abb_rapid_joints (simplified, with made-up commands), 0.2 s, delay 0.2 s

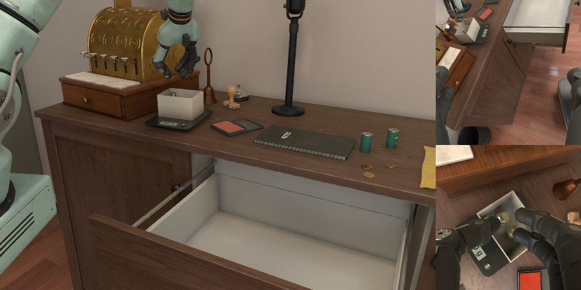R joints 16 29 3 92 -11 37 23, 722 -358 408, 46 21 -87, 61 -78 13, 17, tips 0 -22 176, 15 18 178, -15 18 178. L joints -15 -5 -11 134 27 50 -47, 423 76 539, 21 -73 -65, -95 -1 -30, 152, tips 0 92 177, 15 -91 178, -15 -91 178. Torso joints 538. Camera -372 -611 645, 91 11 -39, 12 -99 0
T_ROB_R: MoveAbsJ [16.0,28.5,2.8,91.6,-11.1,37.2,23.1], v10, fine, tool0;
T_ROB_R: g_MoveTo 17.0;
T_ROB_R: Set_thumb [0.0,-22.0,176.5];
T_ROB_R: Set_index [15.2,17.5,177.7];
T_ROB_R: Set_middle [-15.2,17.5,177.7];
T_ROB_L: MoveAbsJ [-14.6,-4.9,-10.6,134.0,27.2,49.6,-46.6], v10, fine, tool0;
T_ROB_L: g_MoveTo 152.3;
T_ROB_L: Set_thumb [0.0,92.1,176.5];
T_ROB_L: Set_index [15.2,-90.7,178.0];
T_ROB_L: Set_middle [-15.2,-90.7,178.0];
Set_torso [537.5];

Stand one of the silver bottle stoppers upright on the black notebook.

T_ROB_R: MoveAbsJ [13.4,30.8,1.1,89.0,-14.2,39.3,23.6], v80, fine, tool0;
T_ROB_R: g_MoveTo 13.4;
T_ROB_R: Set_thumb [0.0,-18.9,175.8];
T_ROB_R: Set_index [15.2,16.9,178.2];
T_ROB_R: Set_middle [-15.2,16.9,178.3];
